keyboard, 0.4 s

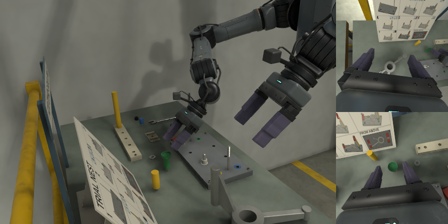R -18 474 831, -66 70 -27, -38 0 93, 58. L 159 280 531, -67 74 -9, -13 0 99, 94. Camera 587, -3 40 92, 100 6 0

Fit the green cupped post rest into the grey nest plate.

R> a5 f9 s3
